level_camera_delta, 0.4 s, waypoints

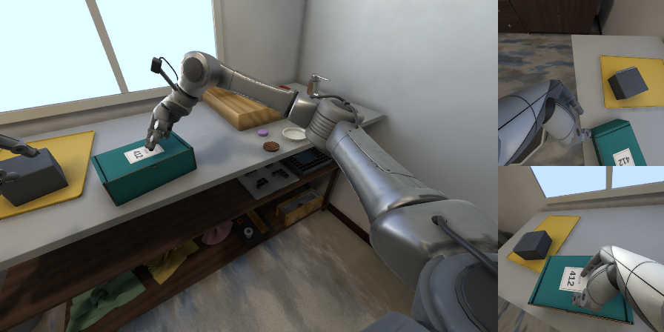R -262 282 452, -38 70 -61, -57 34 75, 22, tips 15 29 134, 14 88 137, 7 47 81, -11 43 71. L -365 192 247, 10 66 74, 59 -64 50, 19, tips 15 -26 134, 17 -75 135, 7 -47 80, -11 -43 71. Base. Head -22 38. Camera 392, 0 62 79, 100 0 0

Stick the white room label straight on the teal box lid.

R466504471500495499495t499500500i502487499m500500499r500500499 L498497492500500499501t500500500i500500500m500500500r500500500 B500500500
